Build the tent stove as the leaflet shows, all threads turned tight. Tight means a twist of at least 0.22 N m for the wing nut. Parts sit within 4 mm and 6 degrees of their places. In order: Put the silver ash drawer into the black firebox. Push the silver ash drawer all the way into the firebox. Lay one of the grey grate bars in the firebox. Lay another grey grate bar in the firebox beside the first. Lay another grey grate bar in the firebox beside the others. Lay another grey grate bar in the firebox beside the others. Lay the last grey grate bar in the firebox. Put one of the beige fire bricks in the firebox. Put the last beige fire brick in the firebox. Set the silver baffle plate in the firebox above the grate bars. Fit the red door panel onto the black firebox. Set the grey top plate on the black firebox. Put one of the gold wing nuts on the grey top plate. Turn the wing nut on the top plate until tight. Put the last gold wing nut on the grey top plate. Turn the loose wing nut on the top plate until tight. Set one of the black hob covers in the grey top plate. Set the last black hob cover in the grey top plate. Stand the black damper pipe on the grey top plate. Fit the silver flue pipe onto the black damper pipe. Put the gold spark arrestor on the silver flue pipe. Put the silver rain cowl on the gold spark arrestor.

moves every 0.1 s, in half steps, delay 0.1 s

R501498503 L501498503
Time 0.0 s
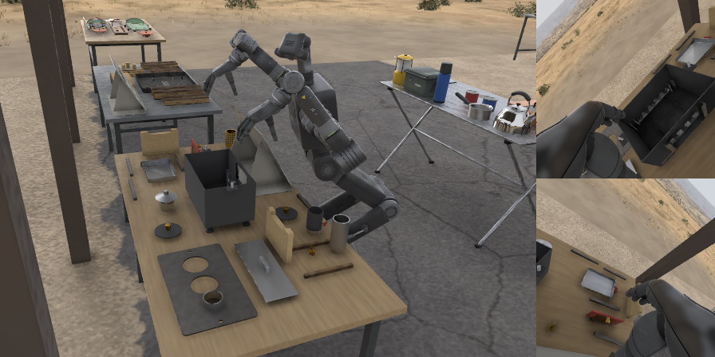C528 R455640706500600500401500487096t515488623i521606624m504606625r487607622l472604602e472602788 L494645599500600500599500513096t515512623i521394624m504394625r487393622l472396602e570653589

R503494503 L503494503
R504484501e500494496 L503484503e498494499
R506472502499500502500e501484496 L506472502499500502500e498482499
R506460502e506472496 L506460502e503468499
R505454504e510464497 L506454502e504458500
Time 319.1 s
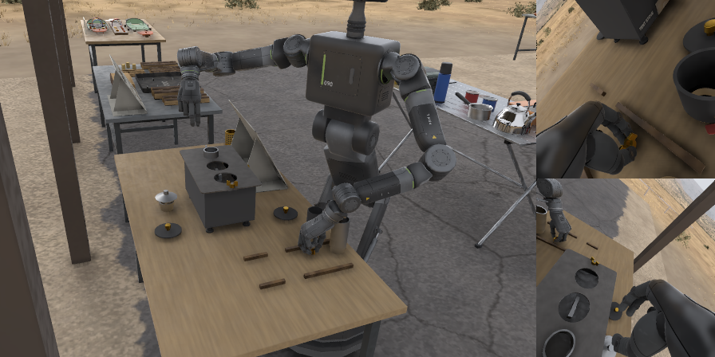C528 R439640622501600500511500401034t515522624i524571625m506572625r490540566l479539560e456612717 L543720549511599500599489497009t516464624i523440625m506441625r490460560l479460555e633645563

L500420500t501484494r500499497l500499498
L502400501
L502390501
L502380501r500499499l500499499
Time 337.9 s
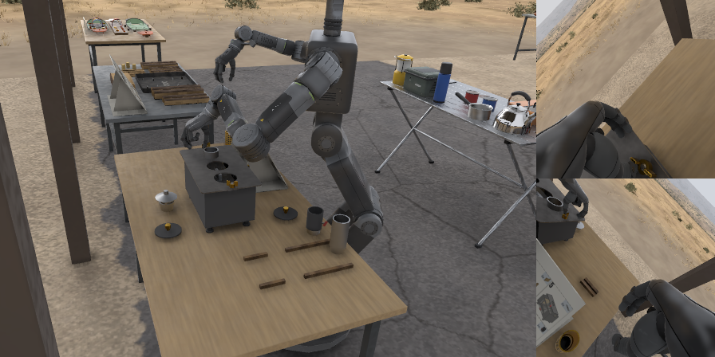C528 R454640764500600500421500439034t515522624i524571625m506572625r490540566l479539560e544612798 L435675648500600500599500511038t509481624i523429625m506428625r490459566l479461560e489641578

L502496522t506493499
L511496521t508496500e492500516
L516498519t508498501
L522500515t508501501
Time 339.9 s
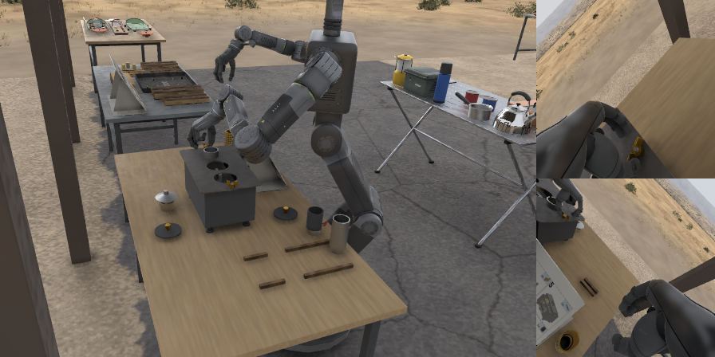C528 R454640764500600500421500439034t515522624i524571625m506572625r490540566l479539560e544612798 L442675648500600500599500511038t514481624i523429625m506428625r490459566l479461560e491643577

L491498486t498495500
L484498485t498495500
L481498488t499495500
L477498493t499495499
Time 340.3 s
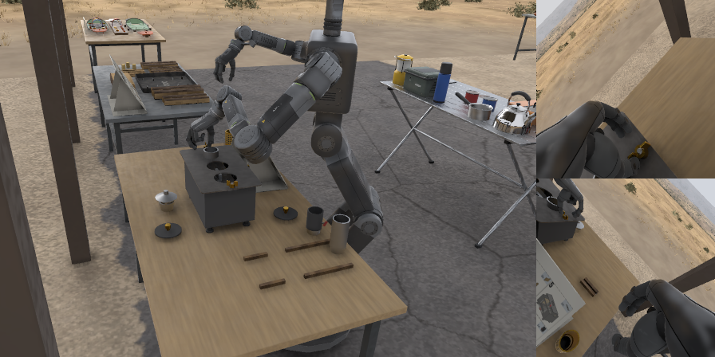C528 R454640764500600500421500439034t515522624i524571625m506572625r490540566l479539560e544612798 L440675647500600500599500511037t514480625i523429625m506428625r490459566l479461560e491642576

L477498499t499494499
L480498507t500494499
L482498512
L489498517t503494499
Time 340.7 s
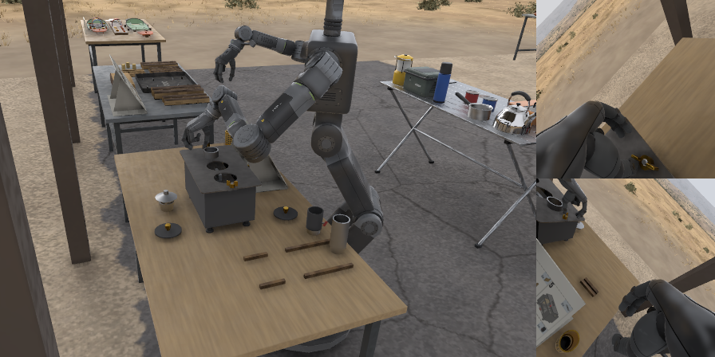C528 R454640764500600500421500439034t515522624i524571625m506572625r490540566l479539560e544612798 L436675647500600500599500511036t511479624i523429625m506428625r490459566l479461560e490641577

L493498519t504494499
L500498522t505495499e489498517
L507498522t506497500
L514498520
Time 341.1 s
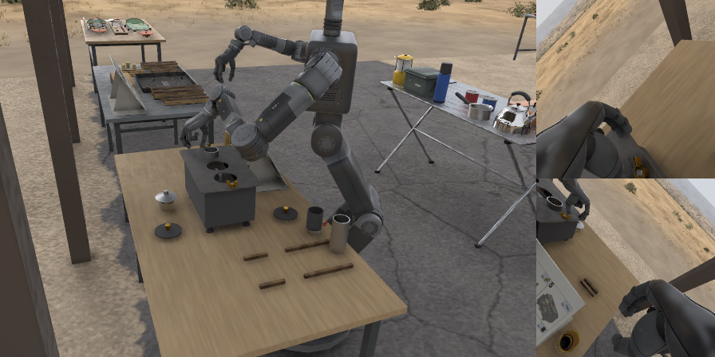C528 R454640764500600500421500439034t515522624i524571625m506572625r490540566l479539560e544612798 L434675650500600500599500511032t511475623i523429625m506428625r490459566l479461560e488642580

L519500516t507501501
L524500511t506504501
L526500506t505506501
L527500497t503507501
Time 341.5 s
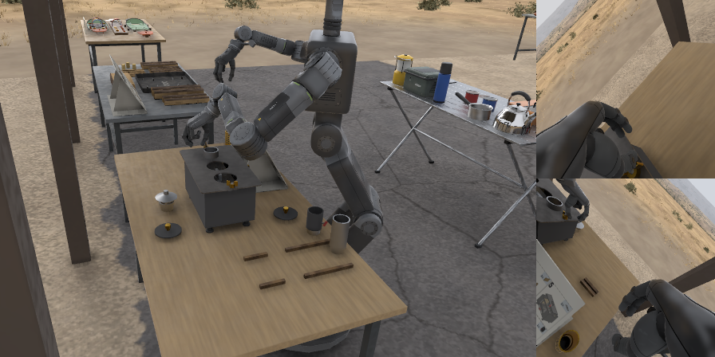C528 R454640764500600500421500439034t515522624i524571625m506572625r490540566l479539560e544612798 L437674653500600500599500511028t516471623i523429625m506428625r490459566l479461560e488642582

L527502491t501508501
L524502483t500509501
L519502479t498509501
L509502476t496509501
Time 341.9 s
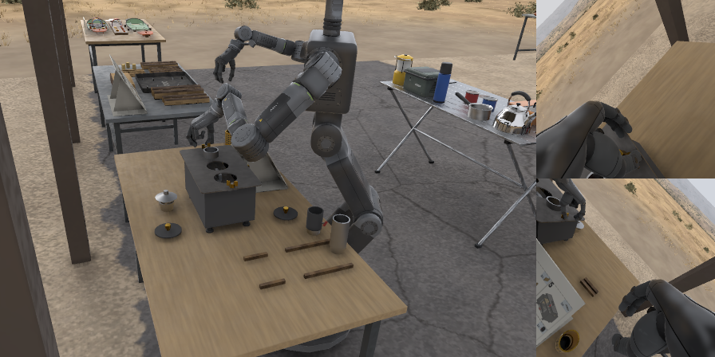C528 R454640765500600500421500439034t515522624i524571625m506572625r490540566l479539560e544612798 L440674652500600500599500511031t520474624i523429625m506428625r490459566l479461560e489643580

L504502474t495507501
L497500475t494505501
L494500476t493502500
L499492480t493499500
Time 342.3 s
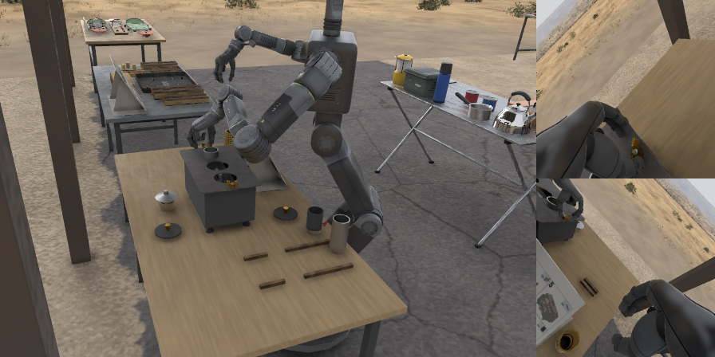C528 R454640765500600500421500439034t515522624i524571625m506572625r490540566l479539560e544612798 L441675649500600500599500511040t519483625i523429625m506428625r490459566l479461560e491642577

L510484487500498500500t493497499
L514476497500492500500t495495499
L514474508500486500500t497494499
L514480518500478500500t502496500
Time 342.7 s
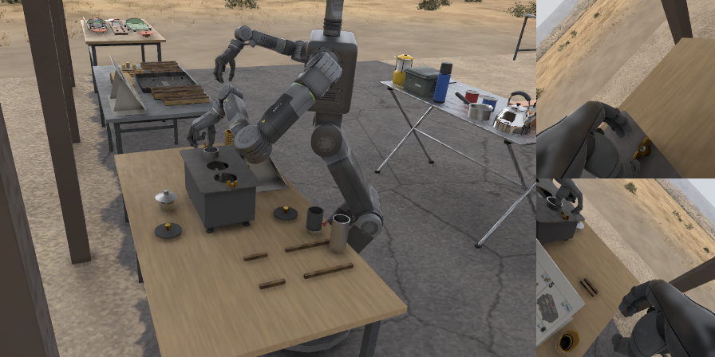C528 R454640764500600500421500439034t515522624i524571625m506572625r490540566l479539560e544612798 L442672646500600500599500513039t512482624i523429625m506428625r490459566l479461560e491642576

L515488523500474500500t503498500
L512496518500480500500t503499500
L508498507500490500500
hold
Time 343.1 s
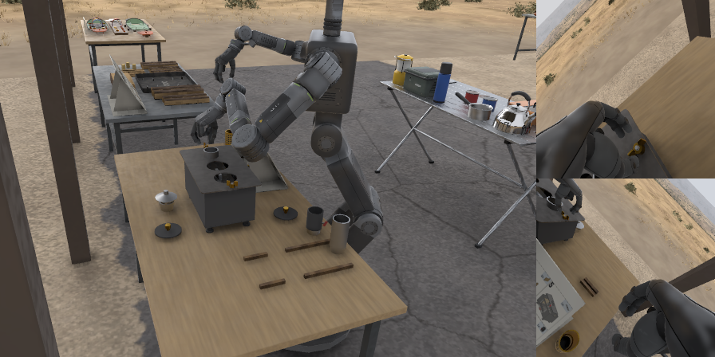C528 R454640765500600500421500439034t515522624i524571625m506572625r490540566l479539560e544612798 L444670650500600501596500528035t514478624i523429625m506428625r490459566l479461560e489644584

hold
hold
hold
L500512500500496500500e499500502
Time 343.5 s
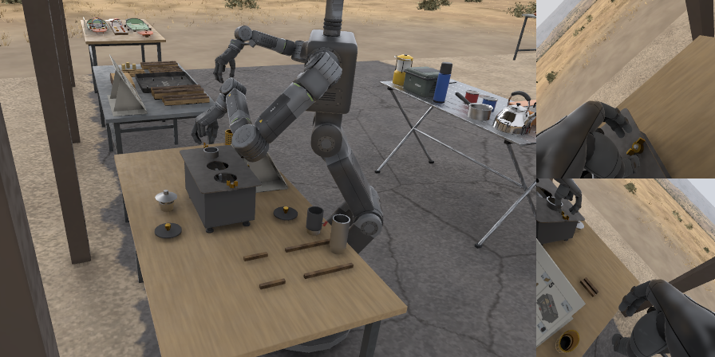C528 R454640764500600500421500439034t515522624i524571625m506572625r490540566l479539560e544612798 L444670650500600500596500529035t514478624i523429625m506428625r490459566l479461560e489644584

L500524500500494500500
L501532498500494500500
L503530499
L503518499
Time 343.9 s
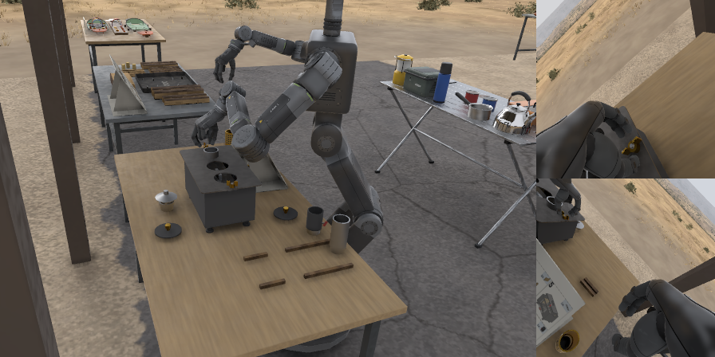C528 R454640765500600500421500439034t515522624i524571625m506572625r490540566l479539560e544612798 L444674651500600500595500532035t514478624i523429625m506428625r490459566l479461560e489645584

hold
hold
L501500498t501498500i500502500m501502500
Lt501495500i500504500m501505500
hold
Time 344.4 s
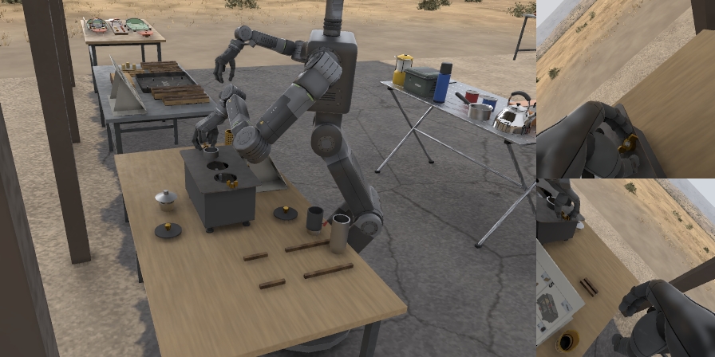C528 R454640764500600500421500439034t515522624i524571625m506572625r490540566l479539560e544612798 L444676651500600500595500532033t515477624i523430625m506429625r490459566l479461560e490646584

L501500496t500495500i500504500m500505500
Lt500496500i500504500m500505500
Lt500496500i500504500m500505500
Lt500495500i500504500m500505500
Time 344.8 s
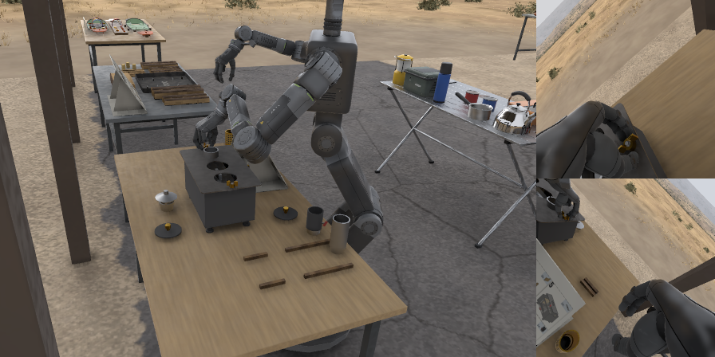C528 R454640764500600500421500439034t515522624i524571625m506572625r490540566l479539560e544612798 L445676651500600500595500532022t515472624i523435625m507436625r490459566l479461560e490646584

Lt500495500i500504500m500505500
Lt500495500i500504500m500505500
Lt500495500i500504500m500502500
Lt500494500i500505500m499500500
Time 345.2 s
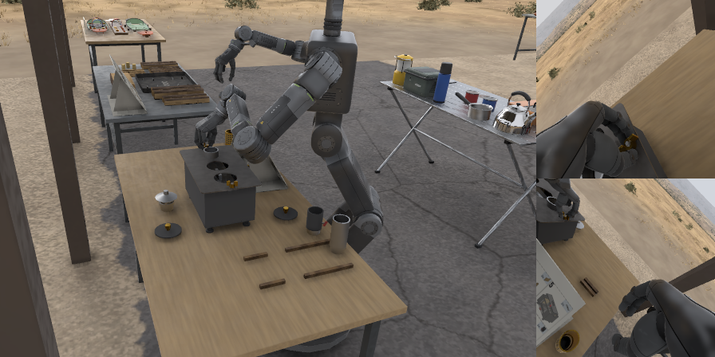C528 R454640764500600500421500439034t515522624i524571625m506572625r490540566l479539560e544612798 L444676651500600500595500532013t515468625i523439625m507441626r490459566l479461560e490646584

Lt500491497i500503499m499505498l500500499
Lt502475490i498511496m499513494r500500498l500500498
Lt505461479i496518491m499520489r500500497l500500497
L501500498500506500500t506458476i496521490m499521488r500500497l501500497
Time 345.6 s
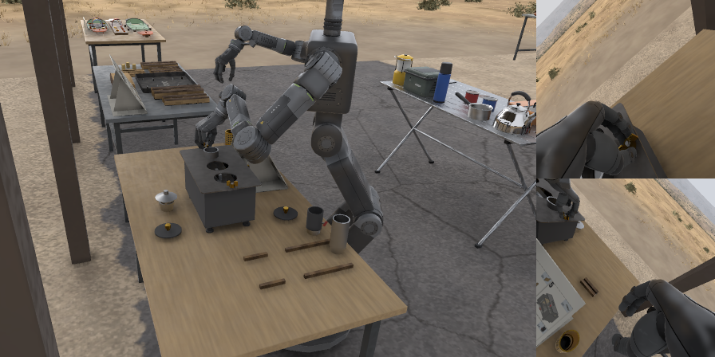C528 R454640764500600500421500439034t515522624i524571625m506572625r490540566l479539560e544612798 L445676651500600500595500532008t515465624i524442625m506442625r490459564l479461558e490646584

L499500497500534500500i497521490m499522488r500500497
L499500497500568500500i498522490r500500497l501499498
L499500497500590500500l500499498e507454415
L498500499500594500500t502459476m500519489r500499497l500500498
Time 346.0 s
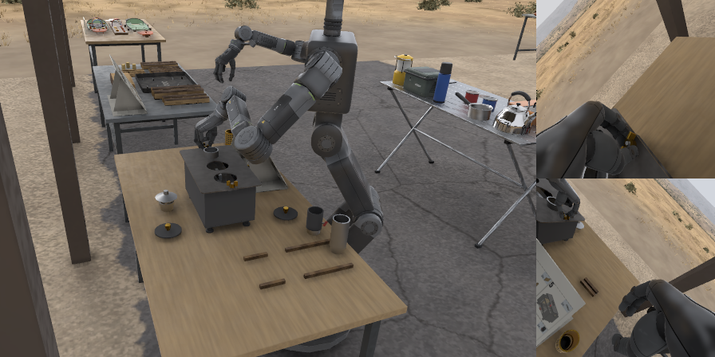C528 R454640764500600500421500439034t515522624i524571625m506572625r490540566l479539560e544612798 L445676650500600500600500504007t519464624i522441625m505445625r490459561l479460555e491644578

L499500502500596500500l500500498
L499500502503596499500
L501500503503598499500t500459476m499517489r500499498l500499498
L501500503503596499500
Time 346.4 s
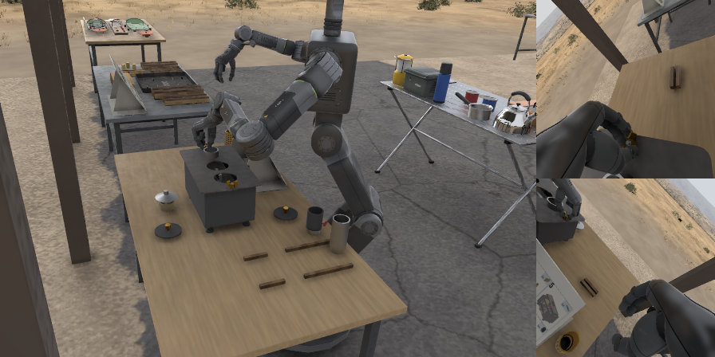C528 R454640764500600500421500439034t515522624i524571625m506572625r490540566l479539560e544612798 L444676650500600499583499444006t519465624i523441625m505446625r490459558l479460553e493634564

L503500503503596499500
L505500504501596498500t497459476i496522490m498516490r500499499l500499499
L505500504500596500500
L507500503500598500500t494459476m498514491
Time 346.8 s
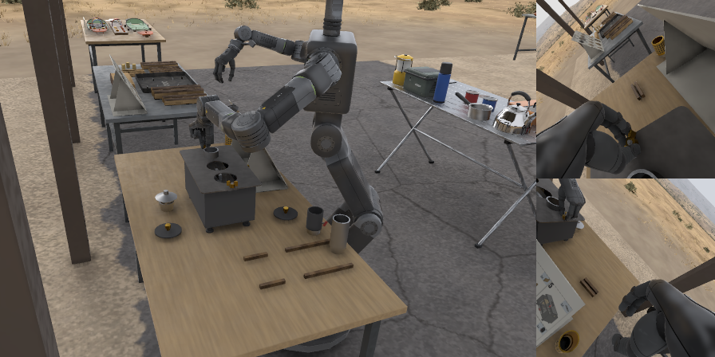C528 R454640764500600500421500439034t515522624i524571625m506572625r490540566l479539560e544612798 L443676650500600499535500406005t523464624i524440625m507448624r490457556l478459551e490625560

L507500503501600498500t492459476m498510494
L507500503501598498500t492460477i496523490m499506496
L509500504500600500500
L510500502498600499500t489461477m500502499
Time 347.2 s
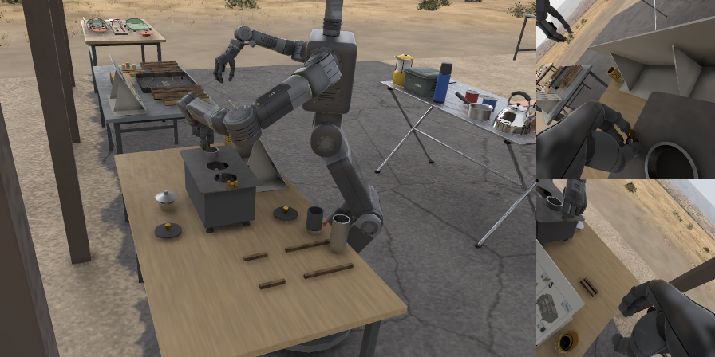C528 R454640764500600500421500439034t515522624i524571625m506572625r490540566l479539560e544612798 L443676651499600501473500404000t526463623i523438626m505460617r490457556l478458551e483623567

L513500499496602499500
L515500495496596499500
L514500492496566499500e472486556
L513500490497534497500
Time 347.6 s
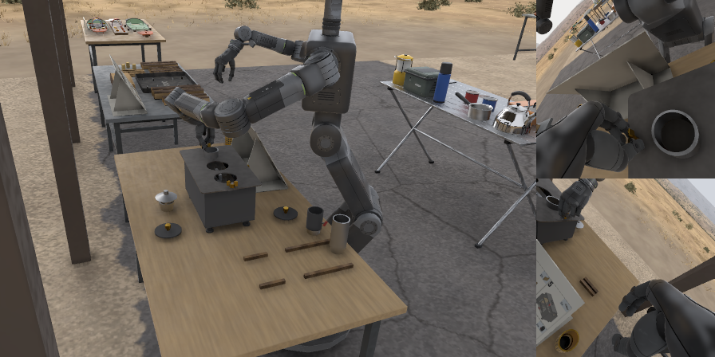C528 R454641765500600500421500439034t515522624i524571625m506572625r490540566l479539560e545612799 L443676652499600501423500436000t532462623i522439626m505461616r490457556l478458551e475623581

hold
hold
hold
Lt491477491i499512496
Lt500501500i500501500
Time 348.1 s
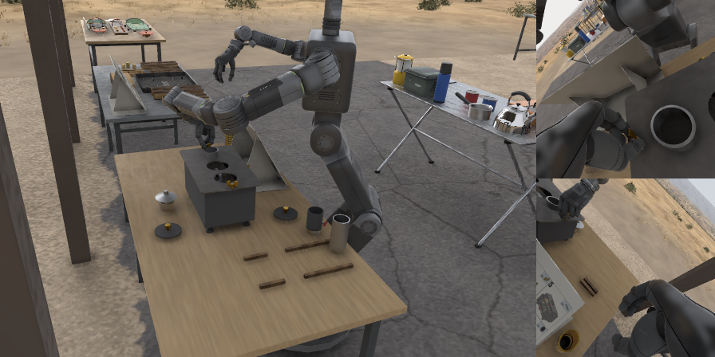C528 R454641765500600500421500439034t515522624i524571625m506572625r490540566l479539560e545612799 L443676652500600501420500440000t533462622i522439626m505461616r490457556l478458551e474621584

Li501499500m500499500
Lt499502500i501498500m501497500
Lt499501500i501497500m501496501
Lt499502500i501496500m501496501
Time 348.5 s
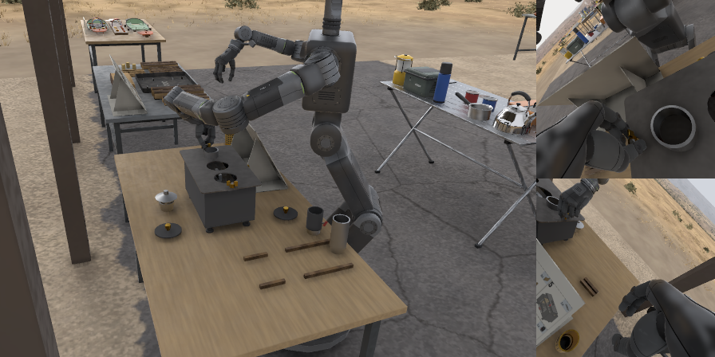C528 R454641765500600500421500439034t515522624i524571625m506572625r490540566l479539560e545612799 L443676653500600501419500441000t534464623i521439625m505461615r490457556l478458551e473621584

Lt493509501i502489500m503483505r500501502l500501503
Lt490516501i503482500m503476507r500502506
Lt485512501i504481500m501479507r500501505l501502506
Lt487506501i505483500m499484505
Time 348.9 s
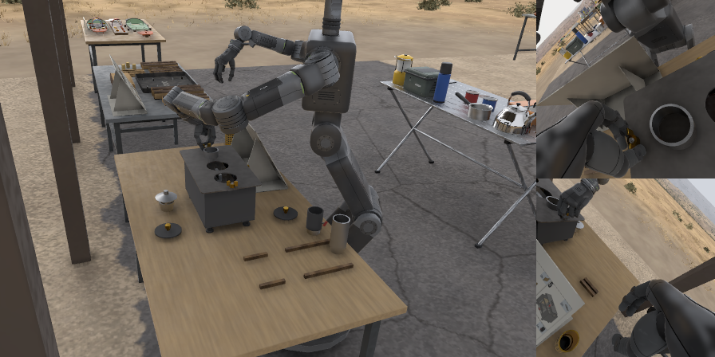C528 R454641764500600500421500439034t515522624i524571625m506572625r490540566l479539560e545612799 L443676652500600501419500442018t528473624i521433624m507446620r490458559l478459553e473621585

Lt491501501i503495500m499491503r500500502l500500503
Li500506500r500500502l500500502
L497492501t499499500i498510501r500500502
L498482499i498509500m500499500r500500502
